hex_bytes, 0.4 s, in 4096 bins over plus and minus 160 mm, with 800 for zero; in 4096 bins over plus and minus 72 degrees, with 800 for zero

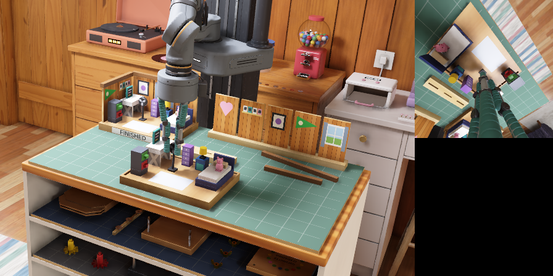R -43 585 1326, -1 100 1, -43 0 -90, 19. Base. Camera 681, 3 38 92, 100 -7 0

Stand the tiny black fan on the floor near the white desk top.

7EF80D81B817814800EBB800800800
